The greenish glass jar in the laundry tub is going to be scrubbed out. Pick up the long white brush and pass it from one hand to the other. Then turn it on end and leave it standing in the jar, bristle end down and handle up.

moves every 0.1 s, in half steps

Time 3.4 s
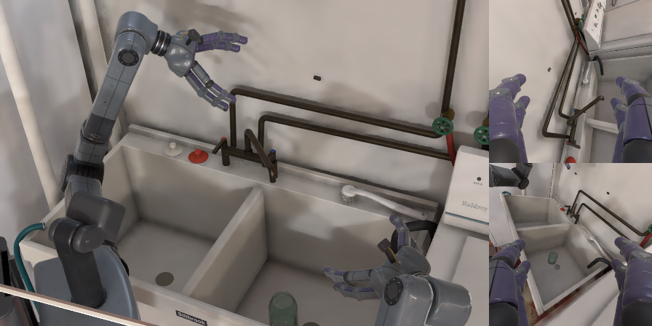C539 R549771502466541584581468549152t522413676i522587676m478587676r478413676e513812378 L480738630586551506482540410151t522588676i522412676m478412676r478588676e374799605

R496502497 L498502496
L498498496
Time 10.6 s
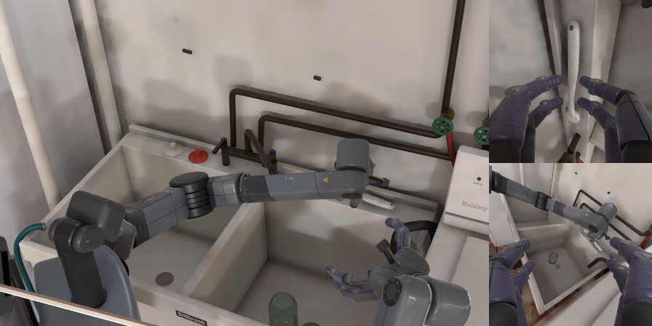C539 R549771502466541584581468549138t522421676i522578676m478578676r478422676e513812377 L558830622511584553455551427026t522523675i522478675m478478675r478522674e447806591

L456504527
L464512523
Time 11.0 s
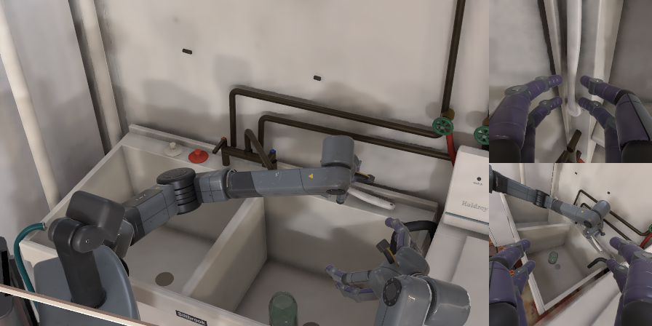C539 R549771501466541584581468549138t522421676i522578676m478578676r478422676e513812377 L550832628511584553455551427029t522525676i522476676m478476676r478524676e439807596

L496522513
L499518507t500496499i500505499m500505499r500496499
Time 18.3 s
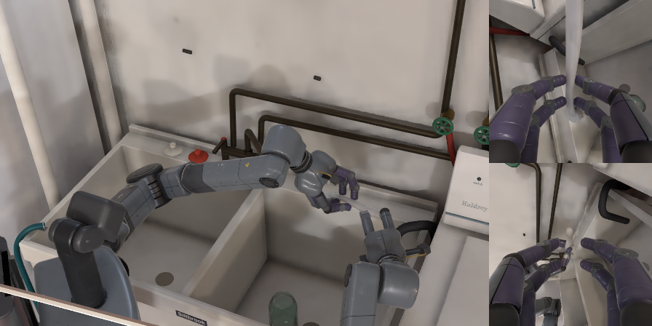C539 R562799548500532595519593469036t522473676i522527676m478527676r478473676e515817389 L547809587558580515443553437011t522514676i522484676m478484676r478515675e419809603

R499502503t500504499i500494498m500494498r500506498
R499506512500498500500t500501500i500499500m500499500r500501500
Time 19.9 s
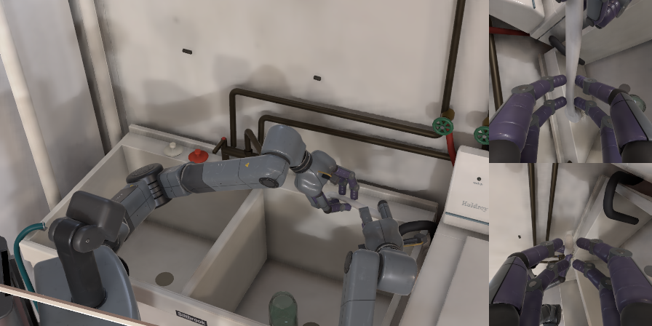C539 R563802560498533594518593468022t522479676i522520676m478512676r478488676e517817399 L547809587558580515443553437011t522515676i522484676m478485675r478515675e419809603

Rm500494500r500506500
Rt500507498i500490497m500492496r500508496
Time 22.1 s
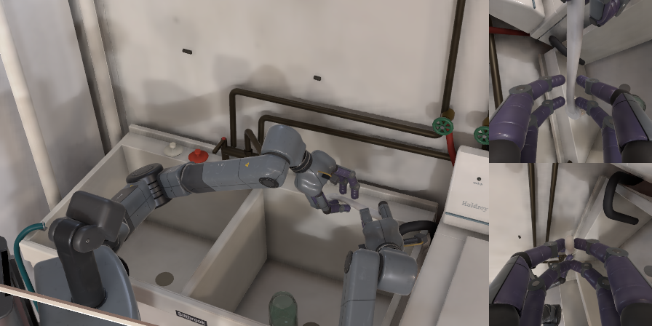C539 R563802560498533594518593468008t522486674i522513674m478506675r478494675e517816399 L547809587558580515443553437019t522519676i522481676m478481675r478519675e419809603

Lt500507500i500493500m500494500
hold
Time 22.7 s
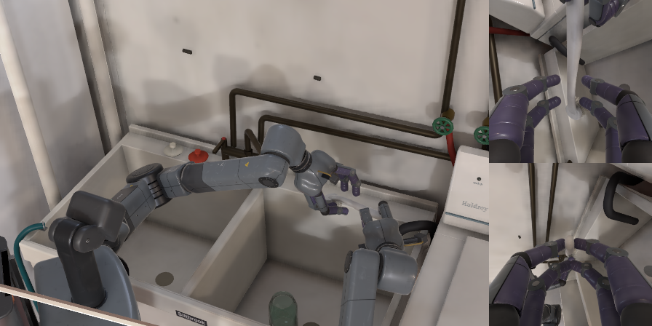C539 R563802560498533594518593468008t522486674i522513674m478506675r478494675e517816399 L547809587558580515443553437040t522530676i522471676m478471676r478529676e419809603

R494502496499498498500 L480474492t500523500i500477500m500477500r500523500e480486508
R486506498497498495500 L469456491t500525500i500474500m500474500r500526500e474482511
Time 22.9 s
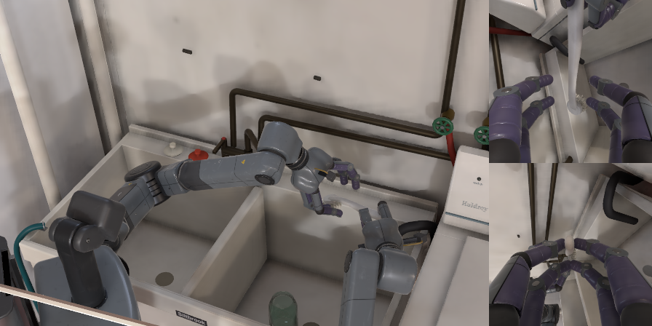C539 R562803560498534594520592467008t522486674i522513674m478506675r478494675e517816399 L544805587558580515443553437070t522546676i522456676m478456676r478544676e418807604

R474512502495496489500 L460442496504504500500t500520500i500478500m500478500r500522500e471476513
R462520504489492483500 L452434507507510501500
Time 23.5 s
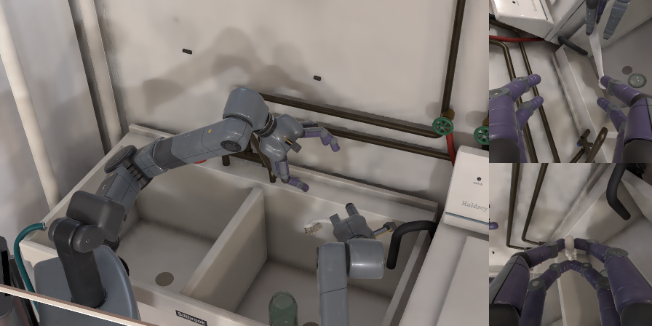C539 R546811563498551586544578455008t522486674i522513674m478506675r478494675e519813400 L527782594562577515435561455103t522561676i522439676m478439676r478561676e407798608

R442530510480488474500 L447426532515520499500
R442528510481488476500 L450428530513520500500
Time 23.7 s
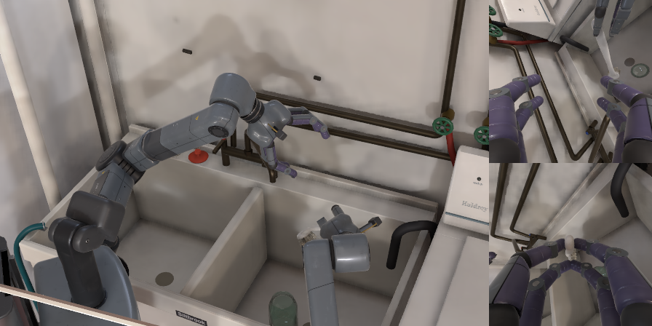C539 R540814564500557582554569452008t522486674i522513674m478506675r478494675e519811402 L521774598564576514432564464103t522561676i522439676m478439676r478561676e402794609

R440528510481488476500e511470562 L459442525511516499500
R440530510480488474500 L471460517509510500500
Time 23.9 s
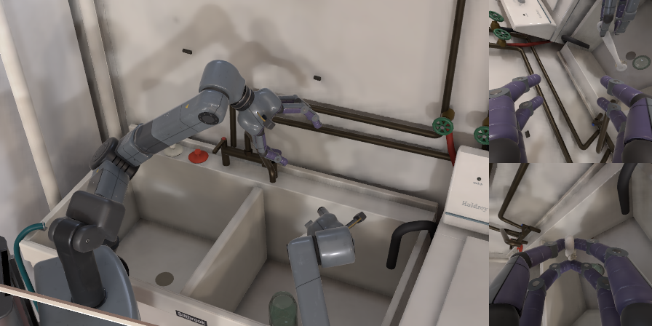C539 R534818565502563578562560450008t522486674i522513674m478506675r478494675e520809404 L517768601565575514431566470103t522561676i522438676m478439676r478561676e398792609

R440528510480488474500 L483478506504506500500
R442530510480488474500
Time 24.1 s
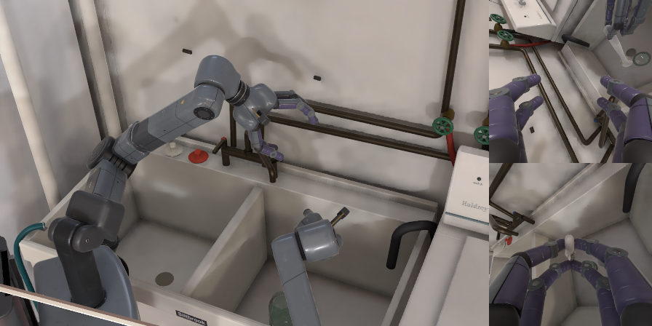C539 R529820566504567574568552449008t522486674i522513674m478506675r478494675e521806408 L516766602565575513430566472103t522561676i522438676m478439676r478561676e396790609

R441530508480488474500
R439530509481488476500 L502500495
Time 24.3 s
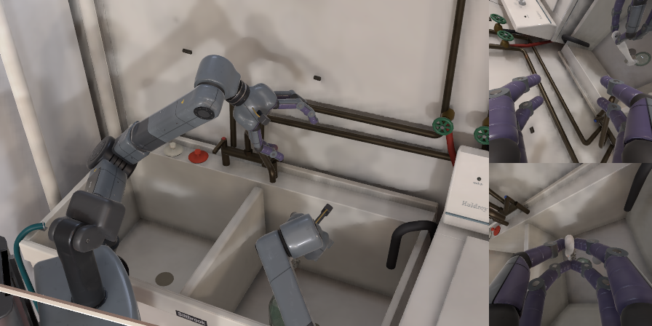C539 R521825568509573567577538448008t522486674i522513674m478506675r478494675e522804412 L516767602565575513430566472103t522561676i522438676m478439676r478561676e396790609

R440530510481488476500e500472583
R442534510483490475500e497468587
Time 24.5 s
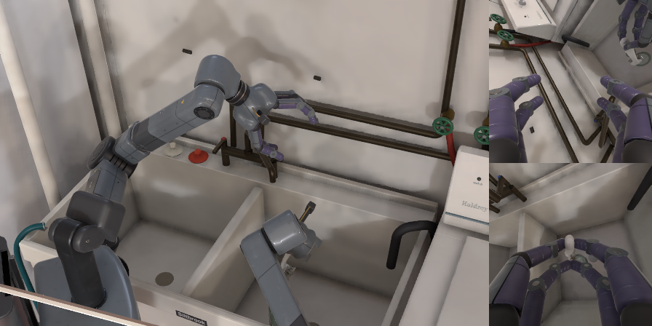C539 R515828569513577562582527450008t522486674i522513674m478506675r478494675e522802416 L516766602565575513430566472103t522561676i522438676m478439676r478561676e396791609

R448534509484490477500e494474584
R452534507485490479500
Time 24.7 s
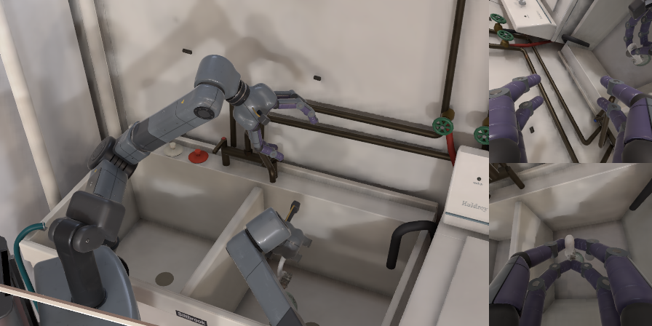C539 R510832570518579558586516452008t522486674i522513674m478506675r478494675e522799421 L516766602565575513430566472103t522561676i522438676m478439676r478561676e397791609

R460530505487492484500
R472522503490496489500
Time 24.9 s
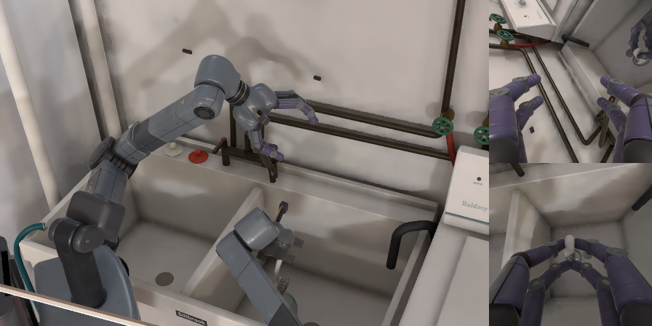C539 R506835571521581555588509453008t522486674i522513674m478506675r478494675e522798425 L516766602565575513430566472103t522561676i522438676m478439676r478561676e397791609

R486514498495498494500
R494506496
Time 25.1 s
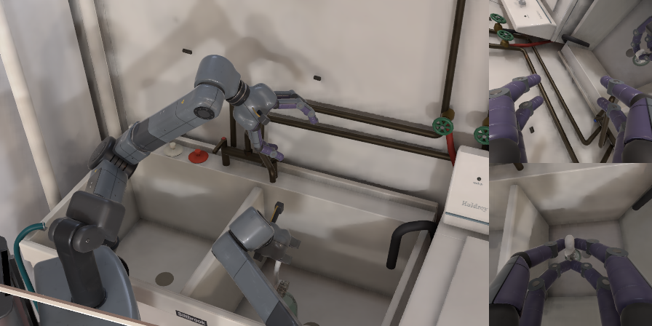C539 R505836571522581554588507453008t522486674i522513674m478506675r478494675e521798428 L516766602565575513430566472103t522561676i522438676m478439676r478561676e397791609

hold
hold
hold
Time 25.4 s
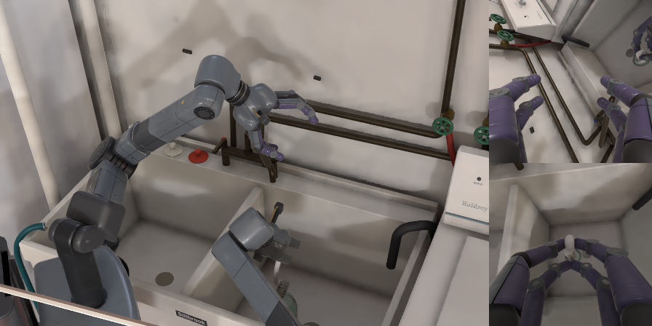C539 R505836571522581554588507454008t522486674i522513674m478506675r478494675e521798428 L516766602565575513430566472103t522561676i522438676m478439676r478561676e397791609

hold
hold
R499500498 L502498495
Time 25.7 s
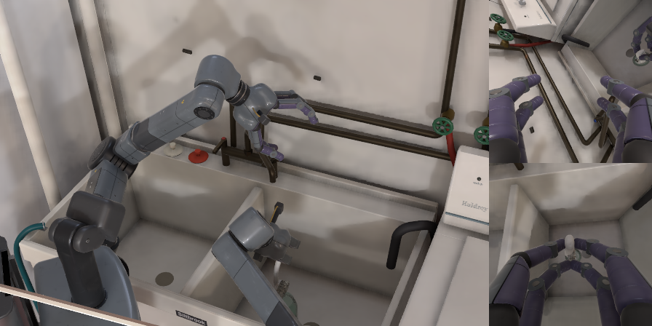C539 R505836571522581554588507454008t522486674i522513674m478506675r478494675e521798428 L516766602565575513430566472103t522561676i522438676m478439676r478561676e397791609

hold
R499502498 L502498495
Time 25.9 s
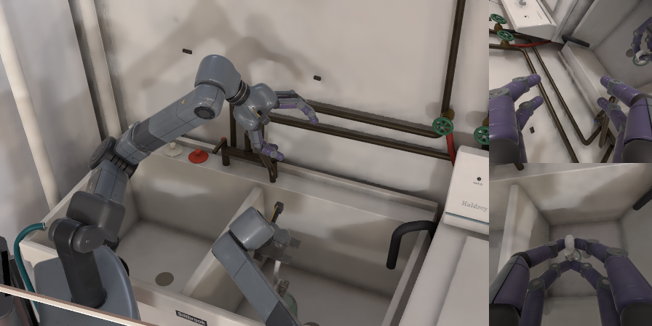C539 R505836572522581554588507453008t522486674i522513674m478506675r478494675e521798428 L516766602565575513430566472103t522561676i522438676m478439676r478561676e397791609

hold
hold
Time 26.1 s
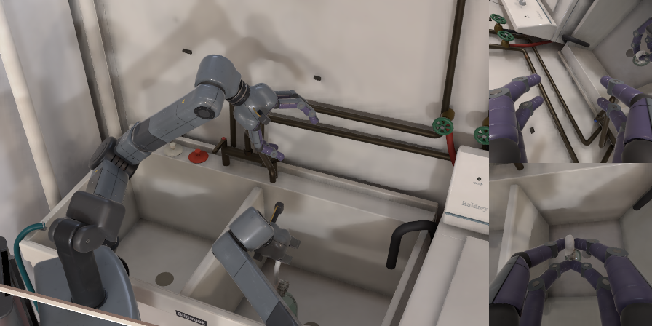C539 R505836572522581554588507454008t522486674i522513674m478506675r478494675e521798428 L516766602565575513430566472103t522561676i522438676m478439676r478561676e397791609

R498506496
R498512496
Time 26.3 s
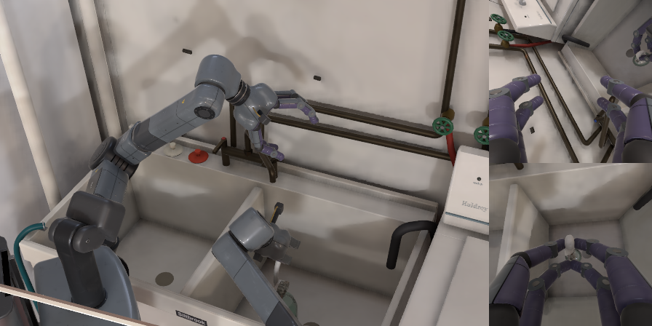C539 R505837572522581554588507454008t522486674i522513674m478506675r478494675e521798428 L516766602565575513430566472103t522561676i522438676m478439676r478561676e397791609

R497522495
R497530495
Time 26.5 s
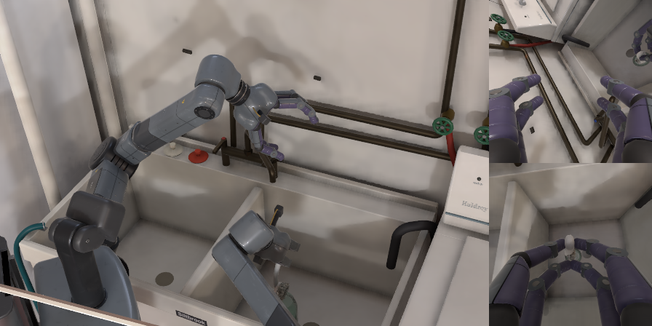C539 R504840571522582554588507454008t522486674i522513674m478506675r478494675e521799428 L516766602565575513430566472103t522561676i522438676m478439676r478561676e397791609

R498534496
R501534497
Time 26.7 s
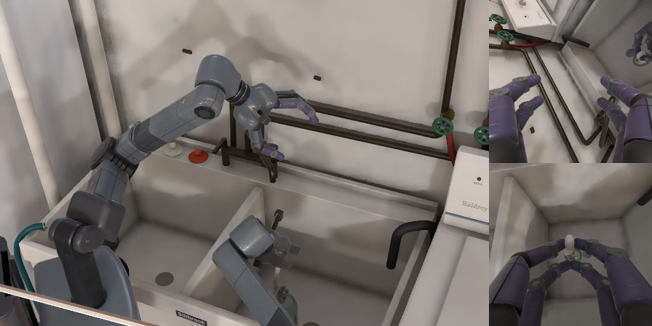C539 R504843571522581554588507453008t522486674i522513674m478506675r478494675e521801427 L516766602565575513430566472103t522561676i522438676m478439676r478561676e397791609

R498536496e491508534
R498536496e491506531
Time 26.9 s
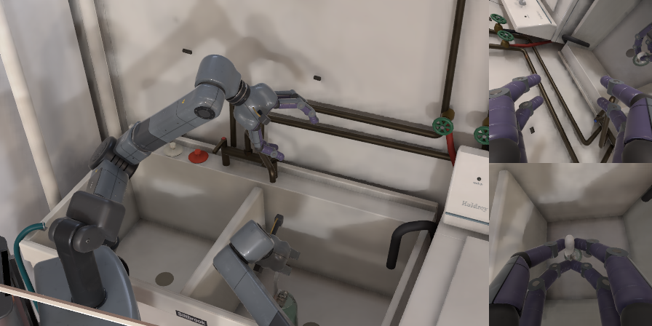C539 R504847572522581554588507454008t522486674i522513674m478506675r478494675e521802427 L516766602565575513430566472103t522561676i522438676m478439676r478561676e397791609

R501536497
R500544496
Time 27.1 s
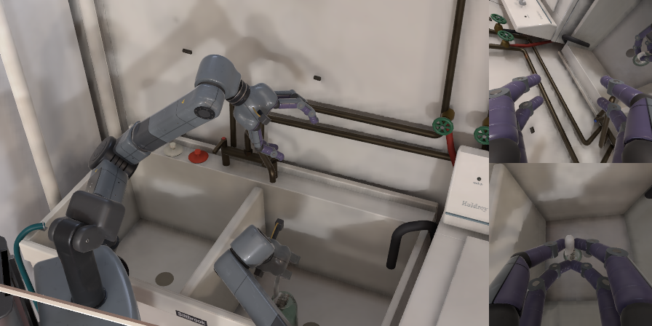C539 R504850571522582554588507453008t522486674i522513674m478506675r478494675e520804427 L516766602565575513430566472103t522561676i522438676m478439676r478561676e397791609

R501550497501500502500
R503556496
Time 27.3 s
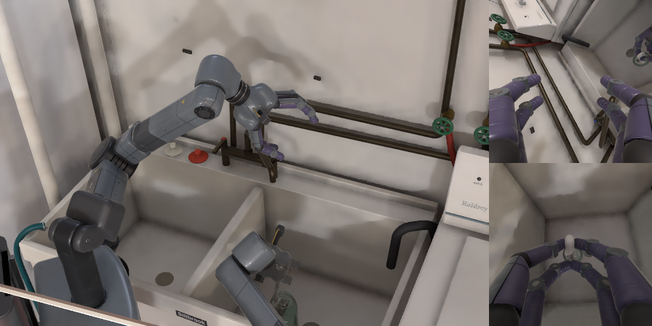C539 R505857572521582554588508453008t522486674i522513674m478506675r478494675e520807427 L516766602565575513430566472103t522561676i522438676m478439676r478561676e397791609

R504556495e488518533
R503554496500500500500e490512532
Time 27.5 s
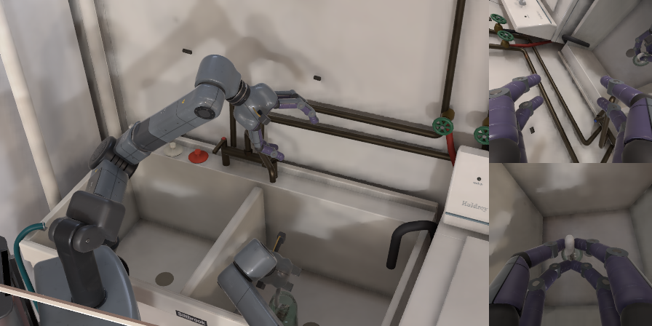C539 R505862572521582554588508453008t522486674i522513674m478506675r478494675e519809426 L516766602565575513430566472103t522561676i522438676m478439676r478561676e397791609

R503546496
R501538497
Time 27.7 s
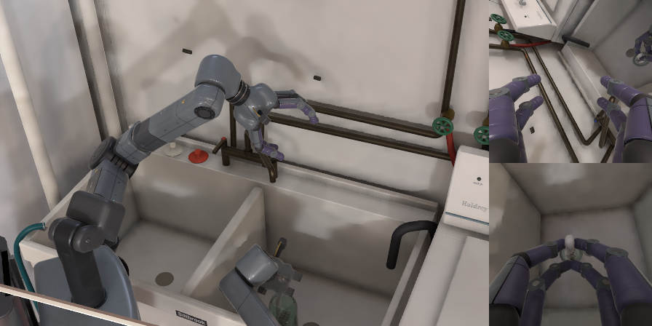C539 R506868571521582553588508453008t522486674i522513674m478506675r478494675e519811426 L516766602565575513430566472103t522561676i522438676m478439676r478561676e397791609

R499524498501498502500
R498514496
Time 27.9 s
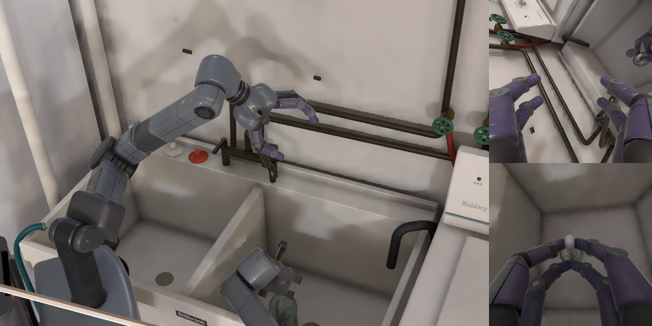C539 R505870572520582554588508454008t522486674i522513674m478506675r478494675e518812426 L516766602565575513430566472103t522561676i522438676m478439676r478561676e397791609

R500506496500500500500
hold
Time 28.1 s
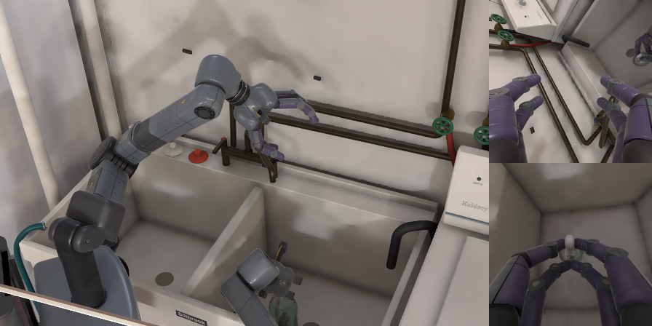C539 R505871572520582554588508454008t522486674i522513674m478506675r478494675e518813426 L516766602565575513430566472103t522561676i522438676m478439676r478561676e397791609

hold
Ri500457472
hold
R498502496
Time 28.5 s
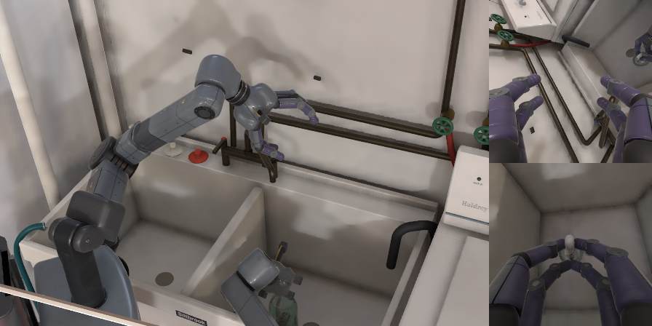C539 R506871572520582553588508454008t522486674i522513674m478506675r478494675e518812426 L516766602565575513430566472103t522561676i522438676m478439676r478561676e397791609

R498504496t500522489i500466481m500465479r500535479
Rt500508497i500488495m500487494r500513494
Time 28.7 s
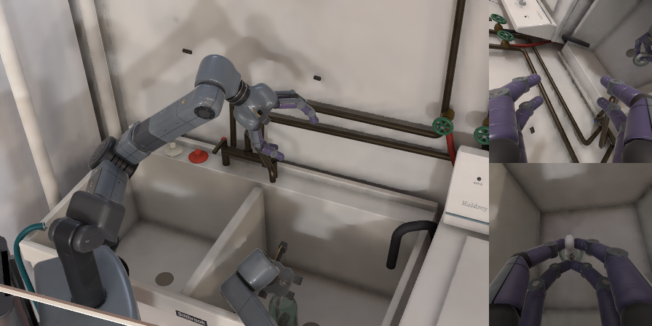C539 R505871572520582553588508454008t522486674i522513674m478506675r478494675e518813426 L516766602565575513430566472103t522561676i522438676m478439676r478561676e397791609

Rt500499500i500501500m500501500r500499500
Rt500498500i500502500m500502500r500498500
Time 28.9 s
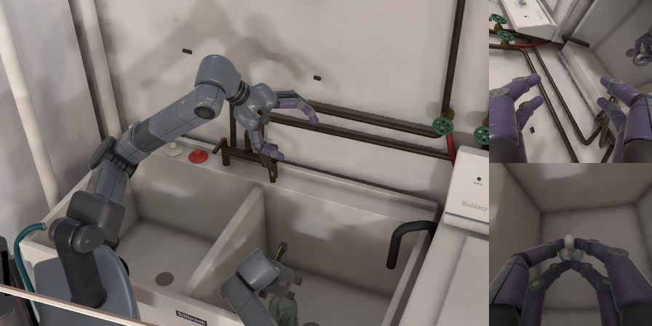C539 R505871572520582553588508454011t522484675i522514675m478507676r478493676e518813426 L516766602565575513430566472103t522561676i522438676m478439676r478561676e397791609

Rt500498499i500503499m500502499r500498499
Rt500497499i500503499m500503499r500497499
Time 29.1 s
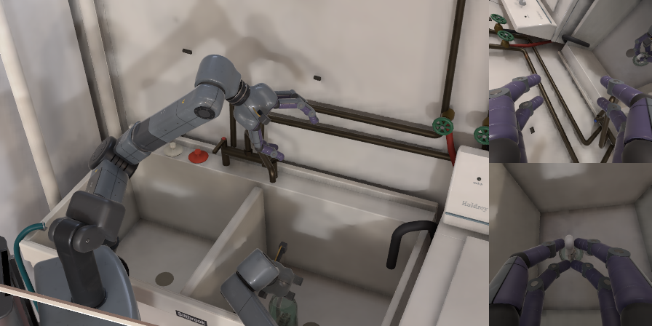C539 R505871572520582553588508454014t522483675i522515675m478509676r478491676e518813426 L516766602565575513430566472103t522561676i522438676m478439676r478561676e397791609

Rt500490500i500509500m500514500r500486500
Rt500492502i500508502m500514501r500486501
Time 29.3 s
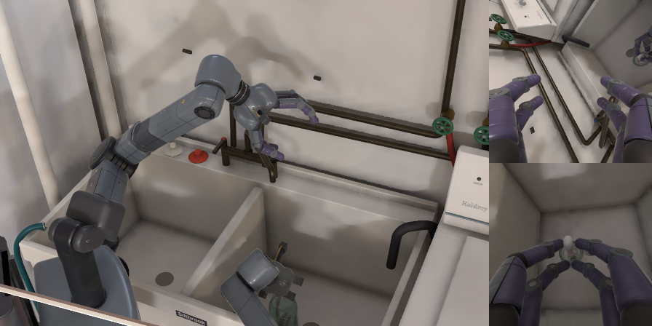C539 R505871572520582553588508454021t522479674i522519674m478513675r478487675e518813426 L516766602565575513430566472103t522561676i522438676m478439676r478561676e397791609

Rt500497502m500511501r500489501
hold
